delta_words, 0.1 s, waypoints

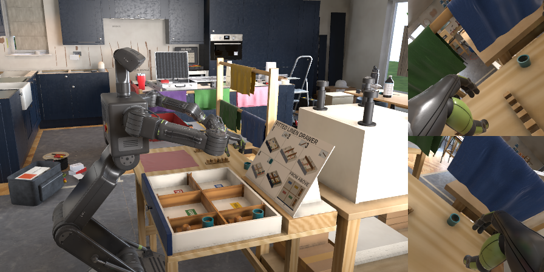R 159 592 1730, 16 98 6, 91 -18 37, 55, tips 15 13 125, 24 82 126, 7 82 126, -10 40 66, -22 39 60. L 71 593 1970, 17 98 4, -96 17 -24, 55, tips 15 -12 124, 23 -82 125, 6 -82 125, -10 -40 66, -21 -39 59. Base. Camera 717, 0 28 96, 100 0 0

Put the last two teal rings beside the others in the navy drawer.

R right 3 down 4 away 6 tipaway 0 open 3t500498500i500502500m500502500r500500500l500500500 L right 2 down 5 away 11 tipaway 0 open 3t500502500i500499500m500498500r500500500l500500500 B500500500
